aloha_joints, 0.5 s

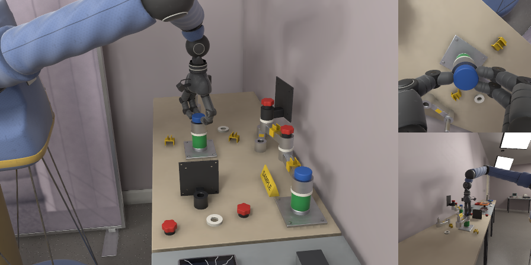R joints 115 28 -114 115 -68 15 61, 679 -63 122, -1 4 -100, -41 91 4, 36, tips 0 -29 158, 15 29 160, -15 29 160. Torso joints 651. Base. Camera 446 -1354 712, 16 88 -44, 98 -19 -3
[2.005, 0.483, -1.986, 2.001, -1.187, 0.270, 1.073, 0.23, 0.000, -0.029, 0.158, 0.015, 0.029, 0.160, -0.015, 0.029, 0.160, 0.651, 0.000, 0.000, 0.000]

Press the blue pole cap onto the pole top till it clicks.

[1.982, 0.480, -1.995, 1.992, -1.180, 0.252, 1.063, 0.13, 0.000, -0.014, 0.151, 0.015, 0.015, 0.154, -0.015, 0.015, 0.154, 0.650, 0.000, 0.000, 0.000]
